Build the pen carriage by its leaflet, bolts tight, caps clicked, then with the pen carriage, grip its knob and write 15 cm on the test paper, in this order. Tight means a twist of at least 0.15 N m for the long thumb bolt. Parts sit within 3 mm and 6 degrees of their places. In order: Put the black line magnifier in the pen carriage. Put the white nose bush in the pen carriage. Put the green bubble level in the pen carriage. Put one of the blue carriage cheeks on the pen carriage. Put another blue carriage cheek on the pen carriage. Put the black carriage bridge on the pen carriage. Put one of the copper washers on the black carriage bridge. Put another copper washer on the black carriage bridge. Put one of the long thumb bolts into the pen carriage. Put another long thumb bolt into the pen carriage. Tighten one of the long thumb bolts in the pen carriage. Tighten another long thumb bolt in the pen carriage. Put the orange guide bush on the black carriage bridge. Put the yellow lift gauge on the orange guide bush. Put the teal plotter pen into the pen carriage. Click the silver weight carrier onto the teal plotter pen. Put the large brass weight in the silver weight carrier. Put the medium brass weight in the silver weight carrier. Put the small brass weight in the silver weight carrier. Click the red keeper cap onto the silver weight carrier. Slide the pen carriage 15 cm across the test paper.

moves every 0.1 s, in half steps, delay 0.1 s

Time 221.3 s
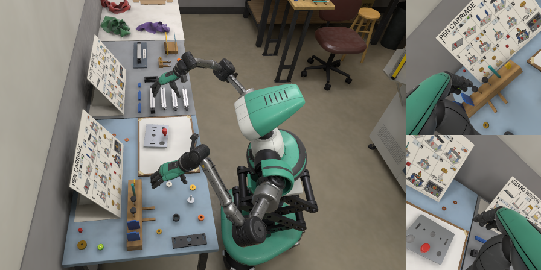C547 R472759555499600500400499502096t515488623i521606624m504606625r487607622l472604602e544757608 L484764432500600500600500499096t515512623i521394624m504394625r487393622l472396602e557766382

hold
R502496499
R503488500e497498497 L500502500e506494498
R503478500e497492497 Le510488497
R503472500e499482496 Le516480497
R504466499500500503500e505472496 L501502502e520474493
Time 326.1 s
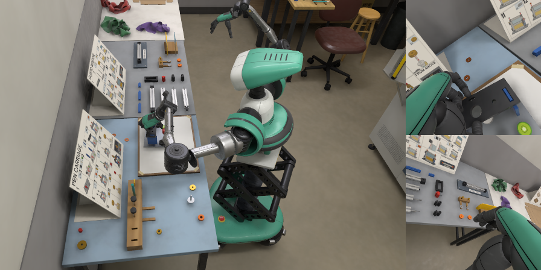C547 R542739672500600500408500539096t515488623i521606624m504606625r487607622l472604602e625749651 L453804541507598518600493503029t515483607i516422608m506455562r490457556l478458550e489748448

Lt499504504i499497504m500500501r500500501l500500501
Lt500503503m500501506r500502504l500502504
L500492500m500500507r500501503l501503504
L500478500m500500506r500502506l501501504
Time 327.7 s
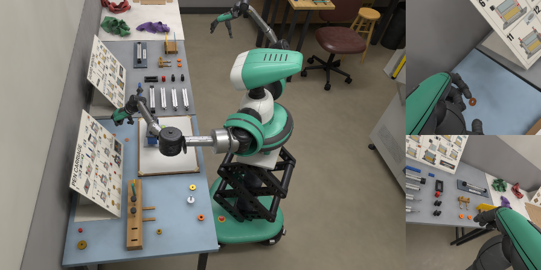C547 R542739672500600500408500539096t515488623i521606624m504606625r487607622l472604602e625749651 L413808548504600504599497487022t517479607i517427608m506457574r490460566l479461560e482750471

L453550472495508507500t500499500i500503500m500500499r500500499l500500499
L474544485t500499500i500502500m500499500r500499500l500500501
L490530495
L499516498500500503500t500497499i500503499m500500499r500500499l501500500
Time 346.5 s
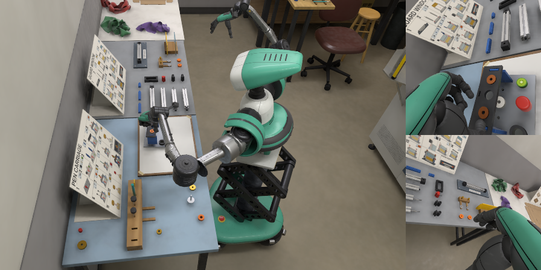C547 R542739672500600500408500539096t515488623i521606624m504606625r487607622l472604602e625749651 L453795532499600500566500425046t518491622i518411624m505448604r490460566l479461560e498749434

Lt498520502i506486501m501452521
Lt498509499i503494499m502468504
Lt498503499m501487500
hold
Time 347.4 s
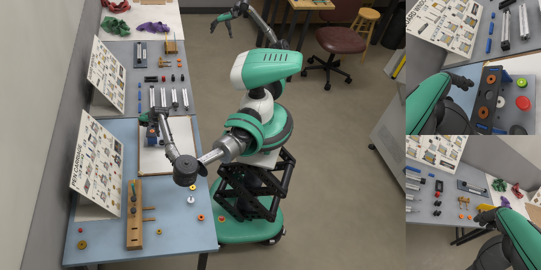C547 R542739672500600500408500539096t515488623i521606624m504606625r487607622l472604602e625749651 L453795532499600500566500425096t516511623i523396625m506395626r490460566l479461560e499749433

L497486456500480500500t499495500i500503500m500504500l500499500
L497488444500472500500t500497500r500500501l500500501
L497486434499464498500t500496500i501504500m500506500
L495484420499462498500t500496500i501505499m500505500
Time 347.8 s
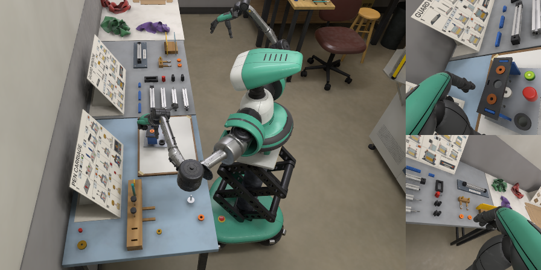C547 R542739672500600500408500539096t515488623i521606624m504606625r487607622l472604602e625749651 L453792521499600500577501436086t515503625i523404627m506400625r490460566l478461560e506749426

L495482410500462500500t500496500m500506500
L494484406500462500500t500496500i500495498m500505500
L495484407499460498500t500494500i500488498m500507500
L495484407499460498500t500496500m500510500
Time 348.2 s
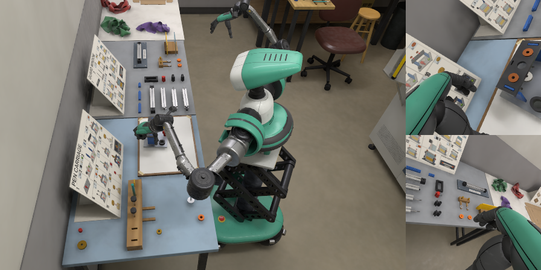C547 R542739672500600500408500539096t515488623i521606624m504606625r487607622l472604602e625749651 L452788503499600501591501459078t515498625i524404626m506407625r490460566l478461560e517751418

L495486407499462498500t500494500m500506500
L494488406500462500500m500505500
L494490406500462500500t500494500m500505500
L494492406497462500500t500497500e543512482
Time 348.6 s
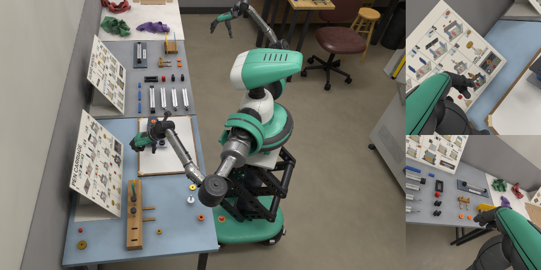C547 R542739672500600500408500539096t515488623i521606624m504606625r487607622l472604602e625749651 L451786487500600501598500482072t515492625i524397625m506414626r490460566l478461560e525752414

L495494407497462500500t500497500m500505500e538514483
L495496407499460498500t500497500m500505500e538516486
L494494406500460500500m500505500
L495502405500462500500t500497500
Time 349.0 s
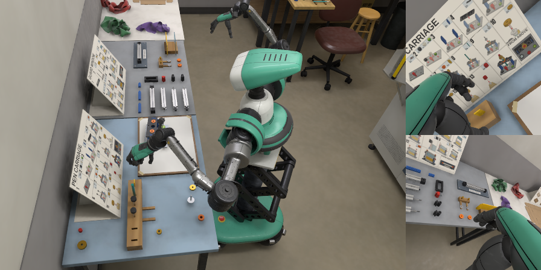C547 R542739672500600500408500539096t515488623i521606624m504606625r487607622l472604602e625749651 L450785466500600501599500513064t515488625i524397625m506422626r490460566l478461560e536755410

L495502405498462501500m500502500
L494502403497462500500t500497500
L494502406499460498500m500502500
L494504406500460500500t500497500e516510497
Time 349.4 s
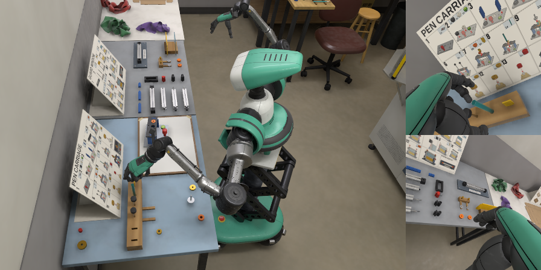C547 R542739672500600500408500539096t515488623i521606624m504606625r487607622l472604602e625749651 L450785449500600500594500535060t515485625i524397625m506424626r490460566l478461560e541756409

L495506407500462500500m500502500
L495506420498462501500t500497500
L498510436497462500500
L496516446497468500500t500498500
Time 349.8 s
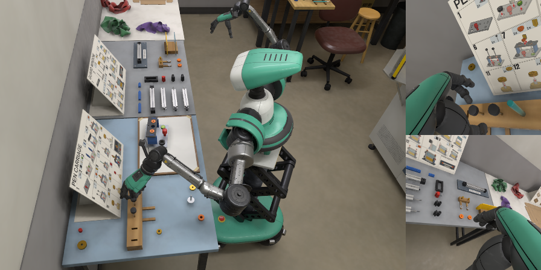C547 R542739672500600500408500539096t515488623i521606624m504606625r487607622l472604602e625749651 L449786429500600500578500562055t515482625i524397625m506426625r490460566l478461560e544757409

L496526449500476500500t500500499i500503501m500502500r500500499l500500499
L499530464500482500500t500496499i500506501m500504499r500500498l501500498
L501528483500486500500t500499500i500506500m501500500r500499500l501500500
L500516497i500509500r500500501
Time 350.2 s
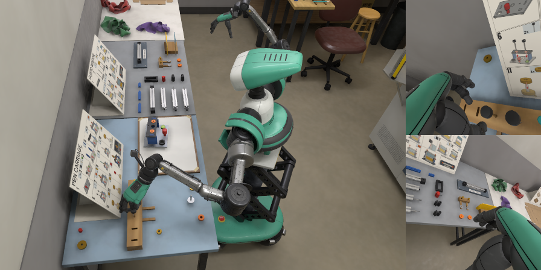C547 R542739672500600500408500539096t515488623i521606624m504606625r487607622l472604602e625749651 L448791421500600501568500573051t515480624i524400626m506428625r490460565l479461559e545756409

Li500510499m500498500l500500501
Li500511500
Li500512500
Li500513500
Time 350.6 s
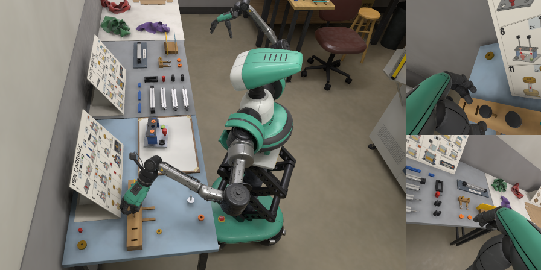C547 R542739672500600500408500539096t515488623i521606624m504606625r487607622l472604602e625749651 L448793420500600500566500575044t515480624i524414625m506427625r490460566l479461560e544756409

Lt500501500i500508500
Lt500495499i500499500m500502500r500500499l500500499
L500506500t500499500i500503500m500499500l500500499
L497516500t500498500i500503500m500501500
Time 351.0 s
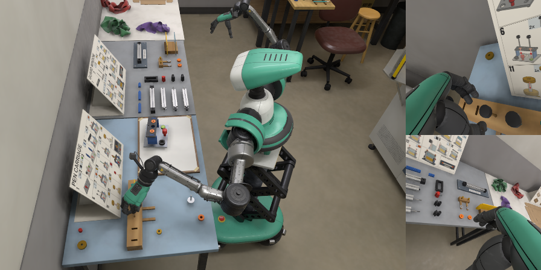C547 R542739672500600500408500539096t515488623i521606624m504606625r487607622l472604602e625749651 L448793421500600500566500575038t515478624i524422625m506428625r490460566l479461559e544756409

L496526501t500494499i500507499m500503499r500499498l500500499
L496528501t500501500i500502500m500499500r500500501l500500501
L497528500
L500526500
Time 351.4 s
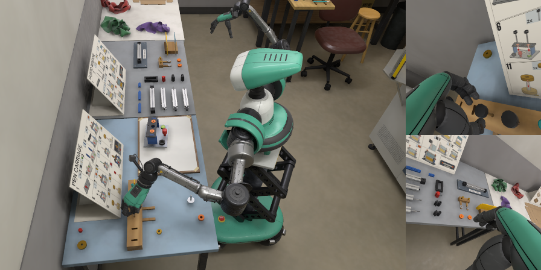C547 R542739672500600500408500539096t515488623i521606624m504606625r487607622l472604602e625749651 L448797421500600500566500575032t515475624i524428625m506429624r490460565l479461559e544756409

L500518500
hold
L500502500
hold
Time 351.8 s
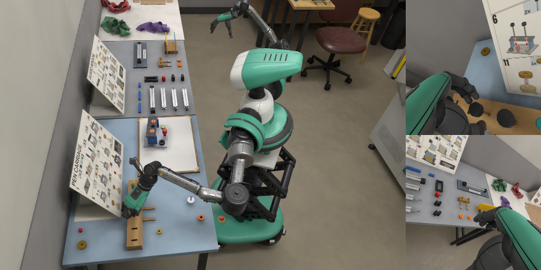C547 R542739672500600500408500539096t515488623i521606624m504606625r487607622l472604602e625749651 L447801421500600500566500575037t515479624i524427625m506427625r490460566l479461560e544756409

Lt500495500i500506500m500505500
Lt500490500i500511500m500511500
Lt500489500i500512500m500511500
Lt500490500i500506500m500510500
Lt500501500i500501500m501500500
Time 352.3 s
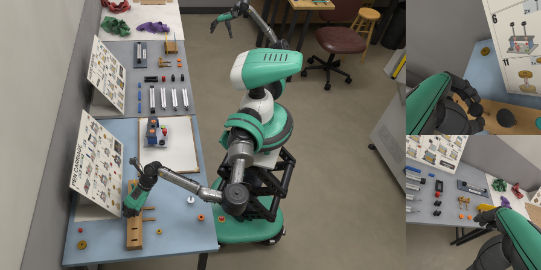C547 R542739672500600500408500539096t515488623i521606624m504606625r487607622l472604602e625749651 L447801421500600500566500575020t515471625i524437626m506436625r490460566l479461560e544756409

Lt500495498i499504499m500502499r500500499l500500499
Lt501488496i499507498m500504497r500500497l501500497
Li499506498
Lt501487497i499507498m500506498r500500497l501499497
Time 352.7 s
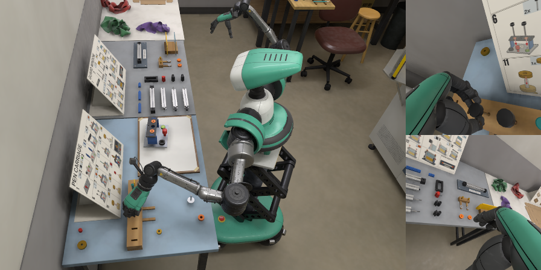C547 R542739672500600500408500539096t515488623i521606624m504606625r487607622l472604602e625749651 L447801421500600500566500575019t515470624i524437626m506437625r490460565l479461559e544756409

Lr500500497l501500497
Li499508498m499507498r500500497
Lr500500497l500500498
Lt502487496r500500497l500500498
